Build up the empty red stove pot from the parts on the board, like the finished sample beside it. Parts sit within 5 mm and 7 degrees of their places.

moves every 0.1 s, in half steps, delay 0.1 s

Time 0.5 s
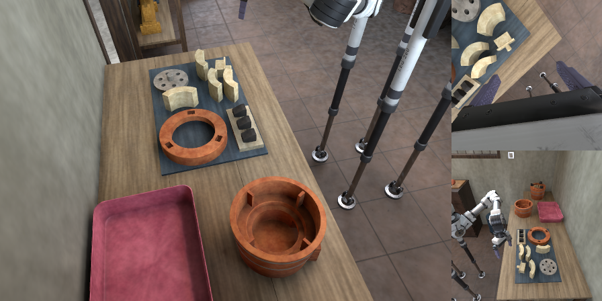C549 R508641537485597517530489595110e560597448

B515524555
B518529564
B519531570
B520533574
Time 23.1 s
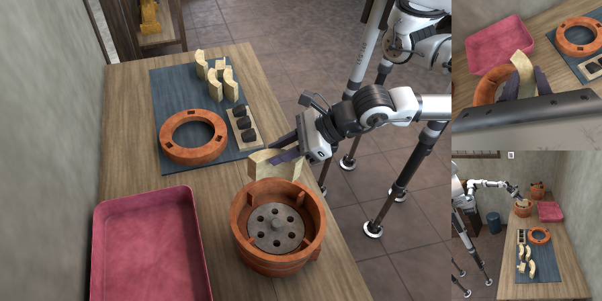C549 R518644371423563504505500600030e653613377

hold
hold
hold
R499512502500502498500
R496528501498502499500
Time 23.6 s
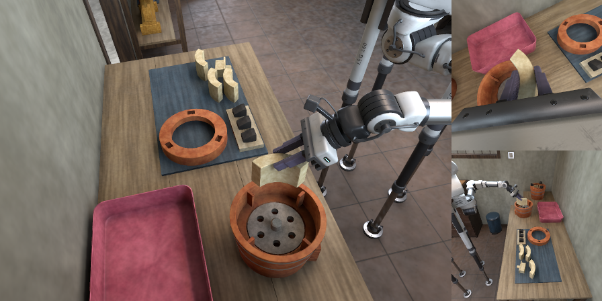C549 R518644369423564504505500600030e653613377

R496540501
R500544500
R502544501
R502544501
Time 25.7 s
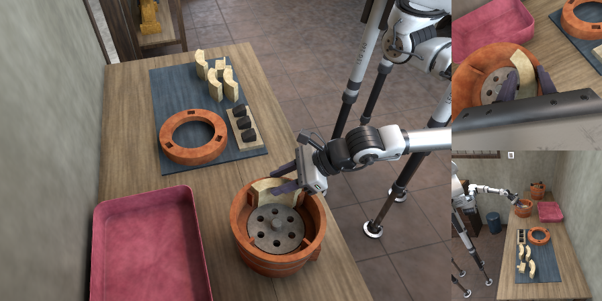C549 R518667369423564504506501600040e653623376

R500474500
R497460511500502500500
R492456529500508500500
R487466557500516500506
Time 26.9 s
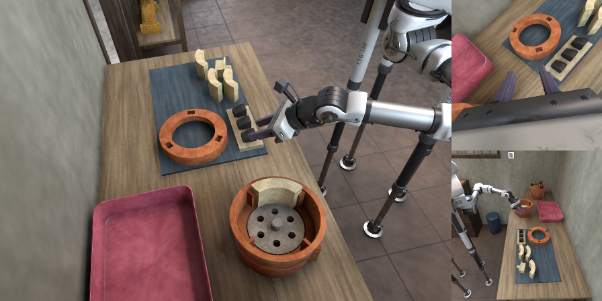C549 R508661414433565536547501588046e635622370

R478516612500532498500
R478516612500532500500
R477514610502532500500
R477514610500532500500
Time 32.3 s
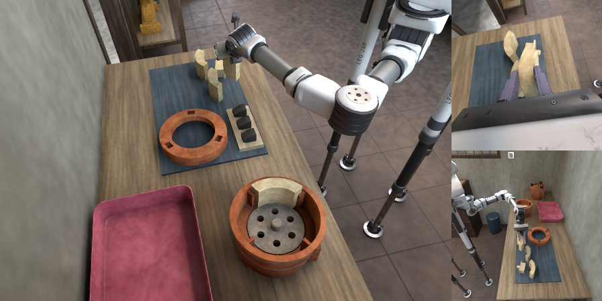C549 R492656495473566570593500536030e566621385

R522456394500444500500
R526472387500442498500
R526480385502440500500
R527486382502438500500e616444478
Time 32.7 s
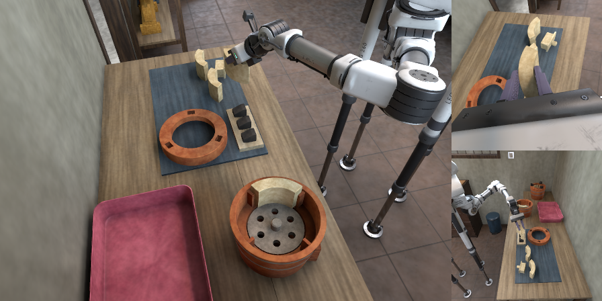C549 R497650472447567553571500571030e590603376

R529490382502438500500e606480481
R529492380500438500500e599492484
R528492378500438500500e593488492
R530490378502436500500e586484500
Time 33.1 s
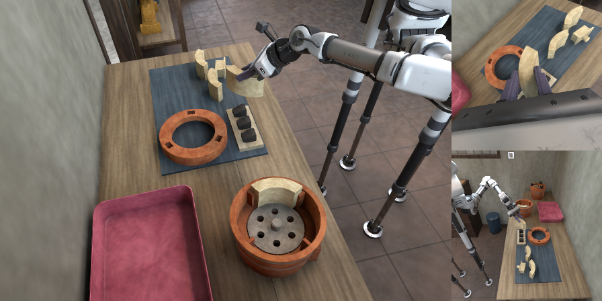C549 R503648448430566525534501594030e611599373

R532492377502436500500
R534492377500438500500
R534492377500438500500e555514499
R536492376500436500500e544526496
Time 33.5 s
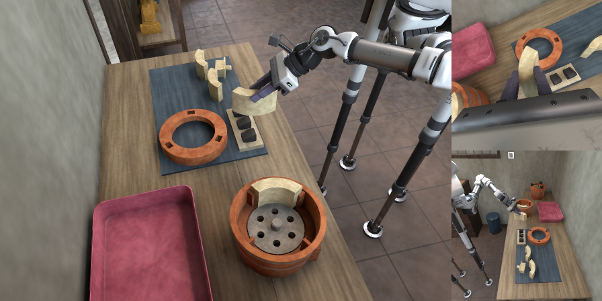C549 R510647423426566492490500599030e626598374

R536492378502436500500
R538492378502436500500
R540490377500436500500
R543492379500438500500
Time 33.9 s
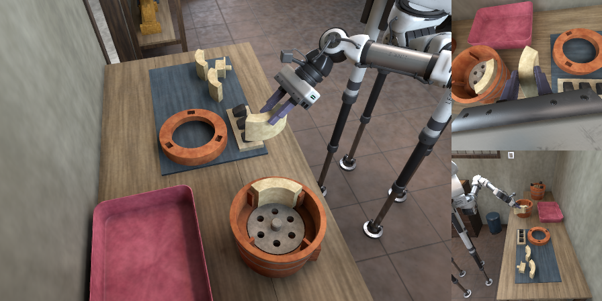C549 R518645398436567461448500585030e633599375

R543492379500438500500e509500502
R543494379502436500500e498520492
R545494380502436500500
R546494382500436498500
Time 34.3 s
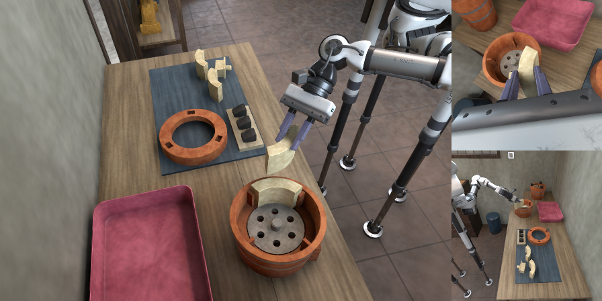C549 R527644373459567438416499555030e635600374

R547494386500438498500
R541498398500442500500
R538500411500450500500
R527502434500462498500
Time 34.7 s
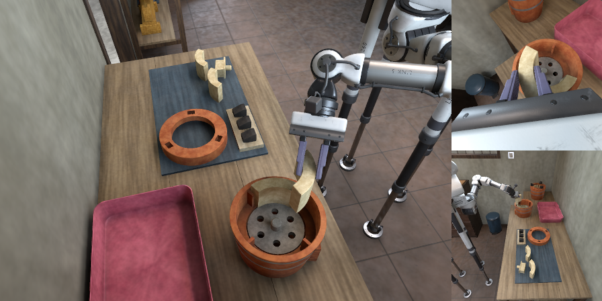C549 R536643352487566426401499517030e632599375

R520506456501474498500
R509504477502486500500
R502502493
hold
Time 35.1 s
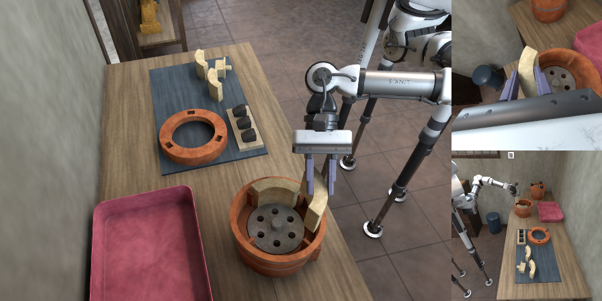C549 R539644346496567426400500505030e630599374

hold
hold
R500498500498500500500
R500506500498500499500
R502518500
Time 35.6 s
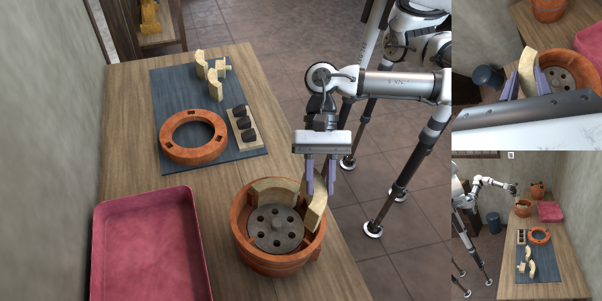C549 R539645346497566425400500505030e630599374

R502532500499500496500
R502540500
R500544500
R502544500
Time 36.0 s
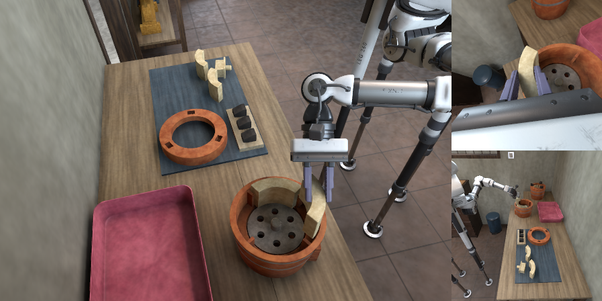C549 R539653345498566425400502505030e629602373

R502544501
R500544502
R500542502
R500536500
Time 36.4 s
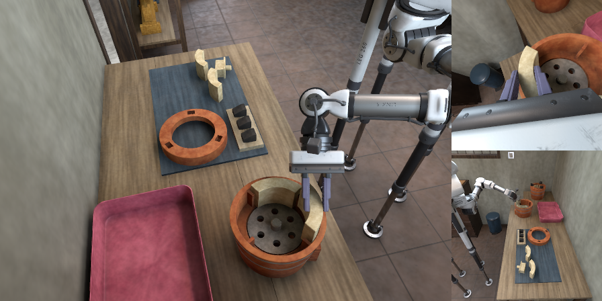C549 R540662345498566425400502505030e628607371

R500528502
R500520502
R500514502
hold
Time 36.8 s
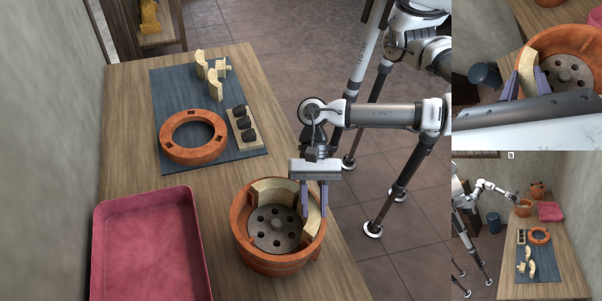C549 R540667346498566425400502505030e627610371

hold
R500502500500500500511
hold
hold
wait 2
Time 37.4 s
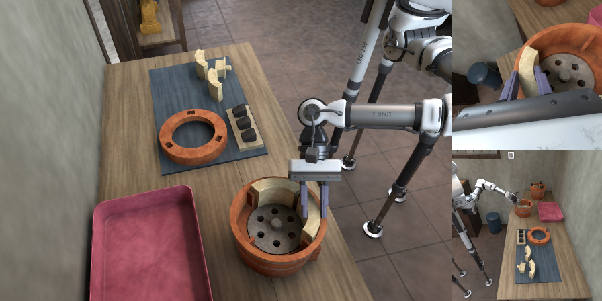C549 R540667346497566425400502505041e627610371

hold
R502496500
R500480500
R499462502500502500500
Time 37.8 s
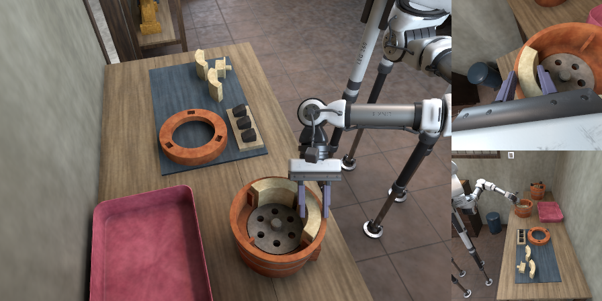C549 R540666346498566425400502505041e628609371

R489456521502512500500
R478460546506524501505
R463474577512540499500
R452490598516550496500e505490503
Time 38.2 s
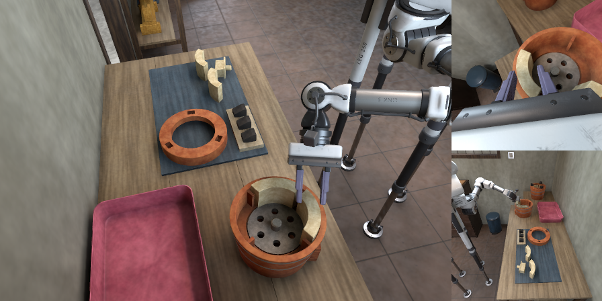C549 R535658354486570430402501521042e630606372

R446502610515556494500
R446508616515560492500
R448512617516560490500
R448514617516560490500
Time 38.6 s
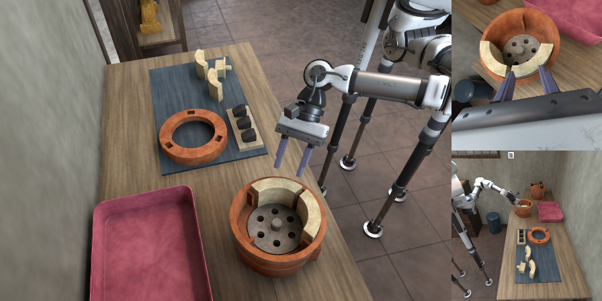C549 R524659378465578448419502558046e627606372

R448516617514558488500
R452516616511558487500
R452516616511558485500
R454516616511560485500
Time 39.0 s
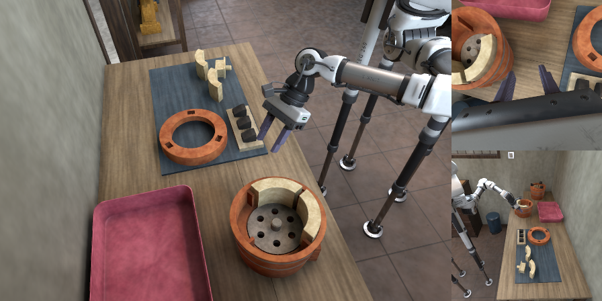C549 R514663402456585472450502586046e617608371

R454514618508560484500
R456514618506558484500
R458514615504558483500
R460516615502558483500
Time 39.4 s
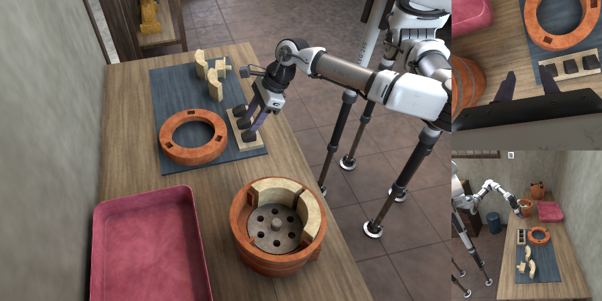C549 R505666426459591495490501599046e599610372

R460514615500558484500
R460514615498558484500
R461514612496560483500
R461516610494560483500
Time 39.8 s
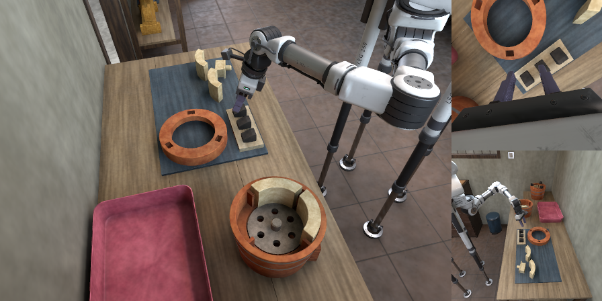C549 R496669449472596508532501595046e576611380

R461514610494558485500
R460514608492558485500
R462514608490558486500
R462514606487558489500
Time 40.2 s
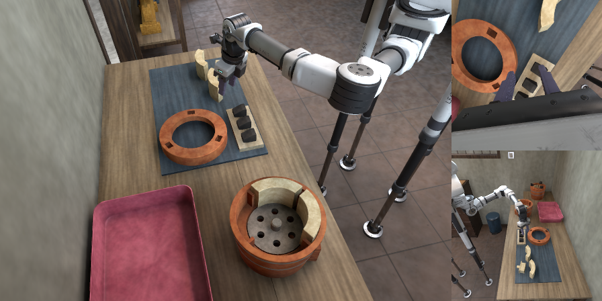C549 R488671471488599512568500574046e554613396

R460514606487558491500
R459514604487558491500
R463516595486554493500
R467518584486548495500
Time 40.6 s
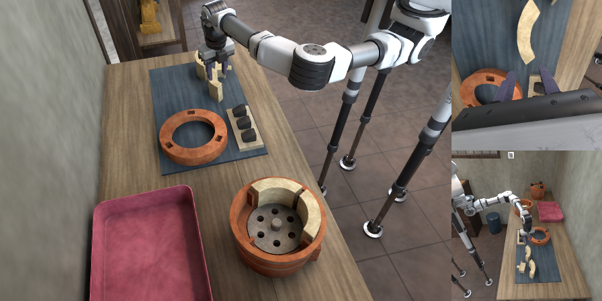C549 R480675492498600505591500541046e537614419

R474516562491534498500
R483514541494522499500
R492508518496512501500
R498502507
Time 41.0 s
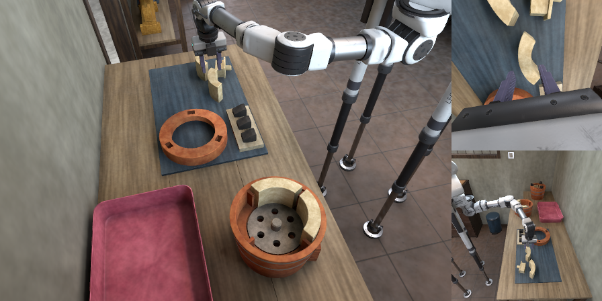C549 R476677502500600500597500523046e532616432

hold
hold
R500514498
R498532499502502500500
R498546499
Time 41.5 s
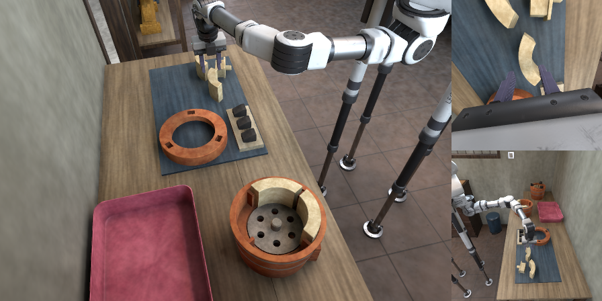C549 R475679502500600500597500522046e532617432

R500548498500502500500
R500540500
R500530502
R500516500
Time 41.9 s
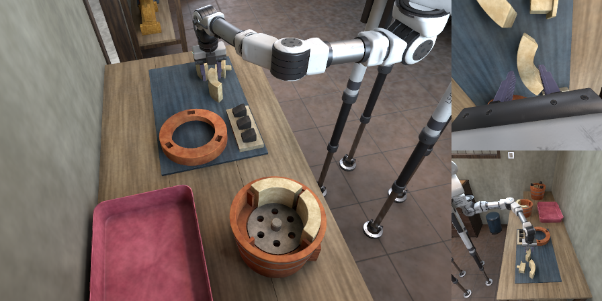C549 R475688502500600500598500521046e531622432

hold
R500500500
R500500500500500500460
R500500500500500500460
R500500500500500500460
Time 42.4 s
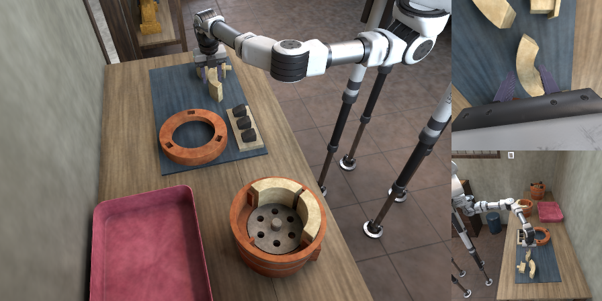C549 R475689502500600500598500521046e531622432

hold
hold
R500500500500500500470
hold
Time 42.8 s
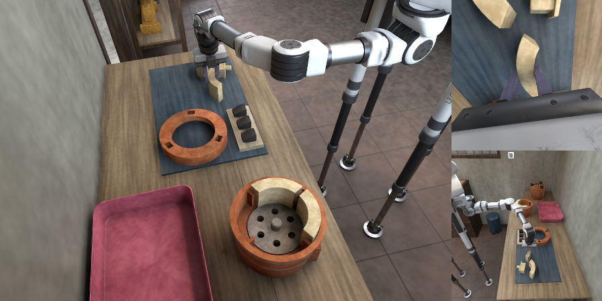C549 R475689502500600500598500521029e531622432

hold
R500482498
R500464492
R504444474
R509434453500502500500
R511432427500504500500
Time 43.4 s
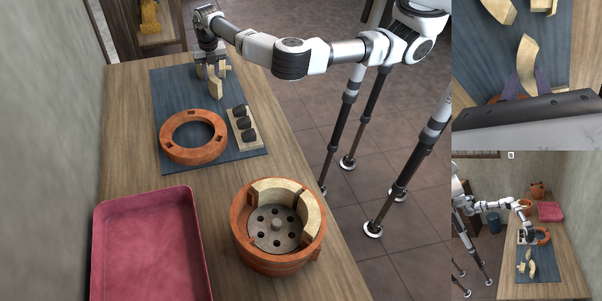C549 R476682498500600500598500521029e533617427

R513440410500504500500
R515452400500506500500
R515460393
R515464391500506500500
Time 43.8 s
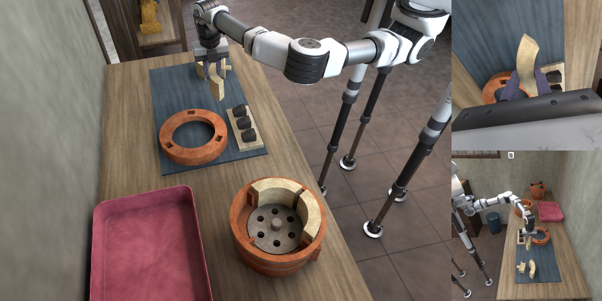C549 R479671480500600500599500517029e542611412

R515468391500506500500e551492430
R517472391500506498500e552498434
R517472391500504498500
R517472391500504500500
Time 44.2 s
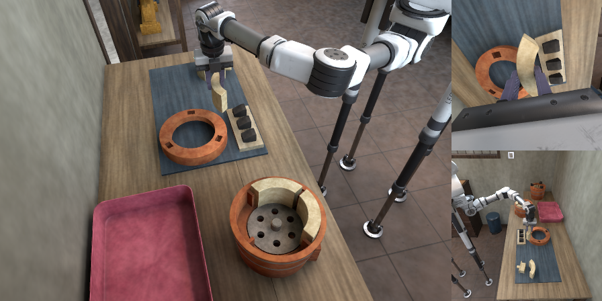C549 R482665457500600500599500513029e553610398

R517472391500506500500
R516472389500506500500
R517472391500506500500
R517472391
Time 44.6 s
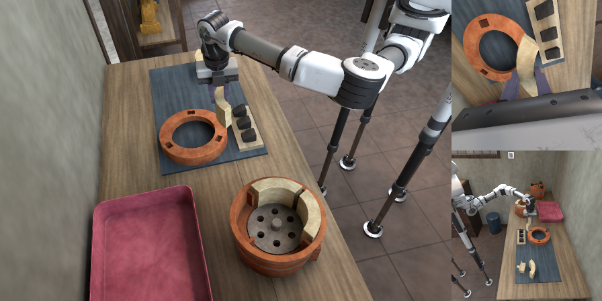C549 R486659435500600501600500509029e565609388

R517470391498504499500
R516470389498506499500
R517472391500506500500
R517474391500506500500
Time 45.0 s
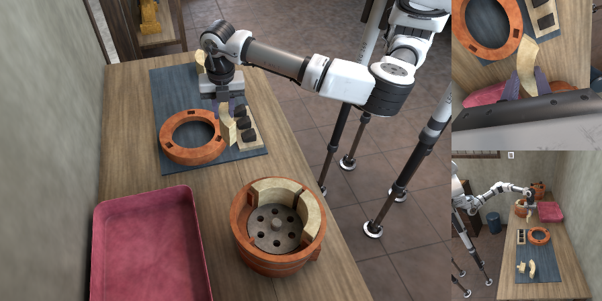C549 R490654412500600500600500505029e575607382

R517472391500506500500
R517470391500506500500
R517472391500504500500
R517474391498504500500
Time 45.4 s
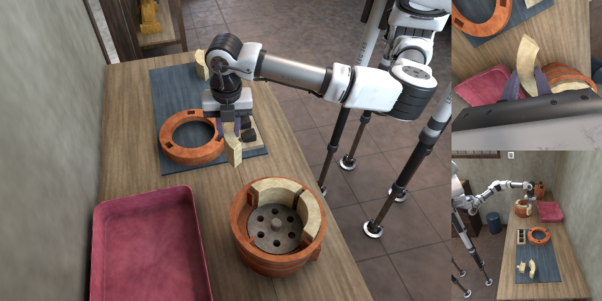C549 R493648390500600501600500501029e582606378

R516474389498506500500
R517476391
R517482391500504500500
R517490399500506500500
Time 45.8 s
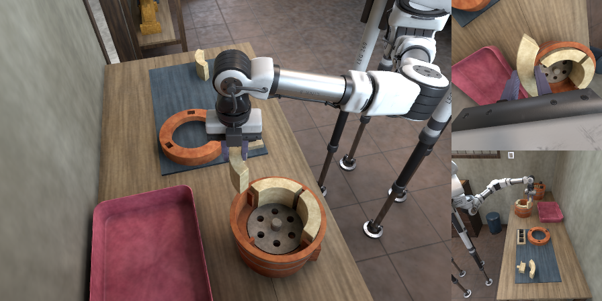C549 R497644367500600500600500498029e584605378

R514498412
R510510440498504499500
R506518466
R501514487
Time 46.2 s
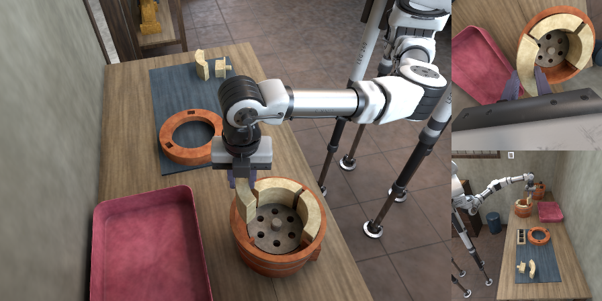C549 R500645351500600500600500494029e583606378

R501504496
hold
hold
R498510500
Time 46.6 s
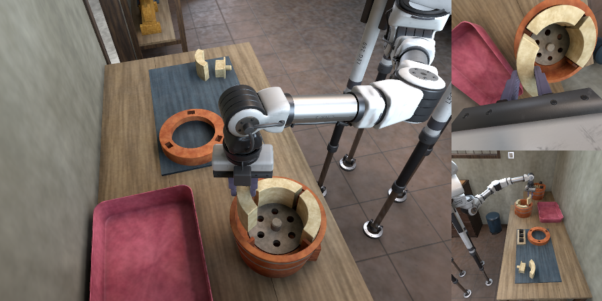C549 R500646350501600500600499494029e583607378

R496524499502500501500
R496538499
R500542500
R502542501
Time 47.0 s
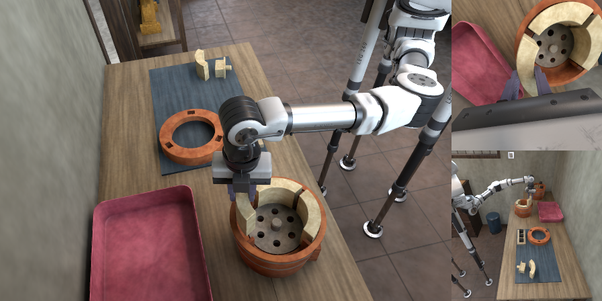C549 R499653349500600501600500494029e584610377

R500542502
R500542500
R500542500
R500536500
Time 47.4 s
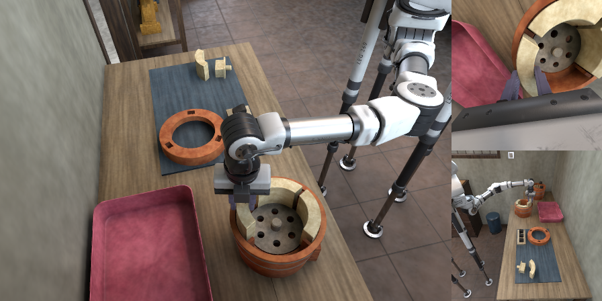C549 R499663349500600501600500494029e585615375

R500530502
R500522502
R502516500
R500506500
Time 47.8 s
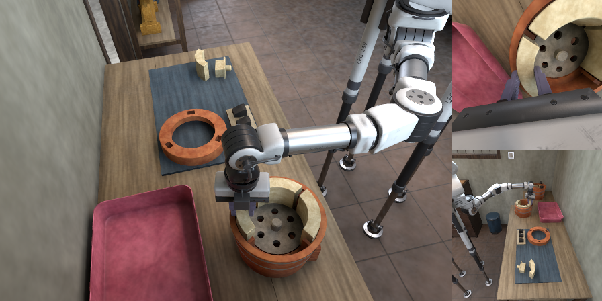C549 R499668350500600501600500494029e585618375

R500500500
hold
hold
R500500500500500500511
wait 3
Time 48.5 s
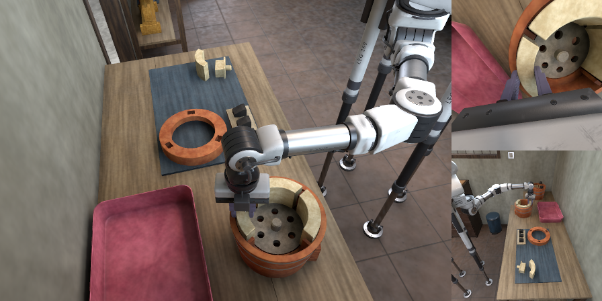C549 R499669350500600500600500494029e585618375

hold
hold
R500490500
R500472500
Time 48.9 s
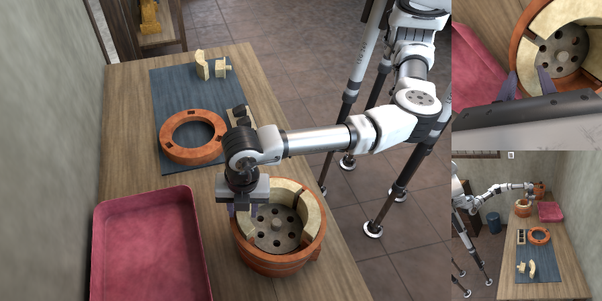C549 R499669350500600501600500494040e585618375

R499458513
R495456532504500499500
R488466561508498500506
R482478587512496499500
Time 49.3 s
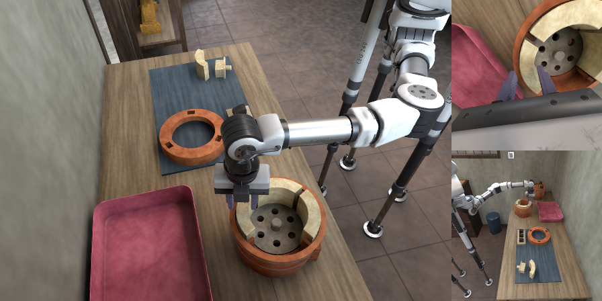C549 R498661354500600502600500495040e585614376

R478490606514494499500
R478500614516494498500
R479506616516496500500
R479508616516496500500
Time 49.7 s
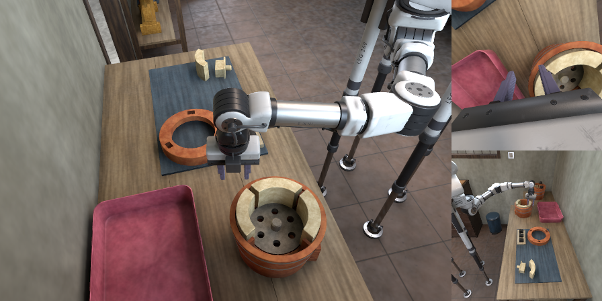C549 R494659376500599512600500499046e582615376

R477510617516494500500
R477512617518494500500
R478512614516496500500
R476510615516496500500
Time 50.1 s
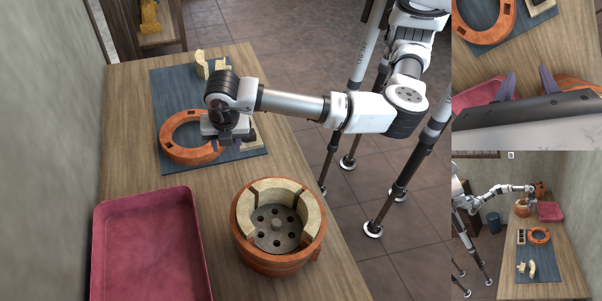C549 R489661399500597523600500502046e577619378

R476510615516494500500
R476510615517494502500
R478510614517494502500
R478510614517496502500
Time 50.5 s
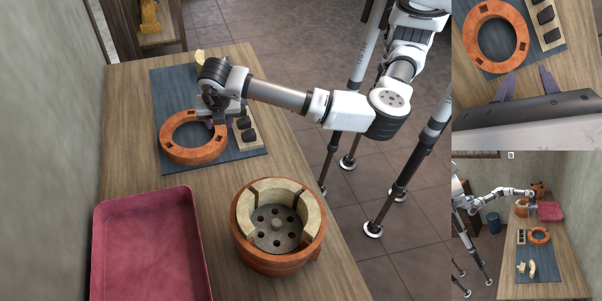C549 R484663423498594534600500506046e571623381

R477510617516496500500
R476510615516494500500
R476510615517494502500
R478510614517494502500
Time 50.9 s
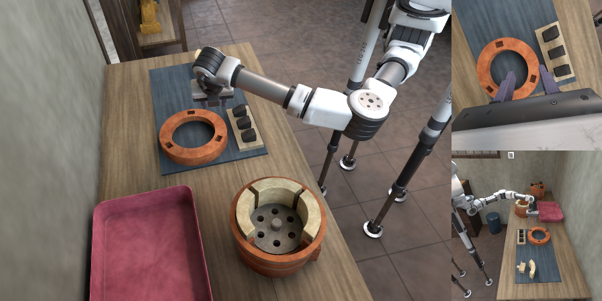C549 R479665447496590544600499510046e563628387

R476508615515494503500
R476508615515496503500
R476510615517496502500
R478510614517494502500
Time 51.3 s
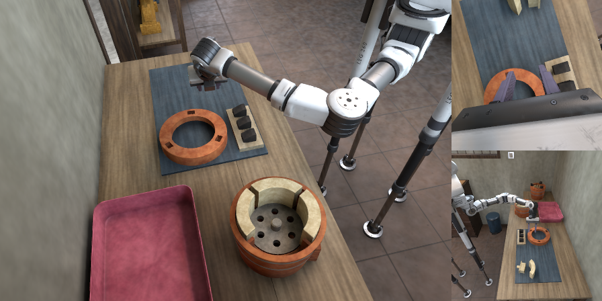C549 R474667471493584554599500513046e554632395

R478510614515494504500
R476508613515494504500
R476510613515494503500
R476510613515494503500
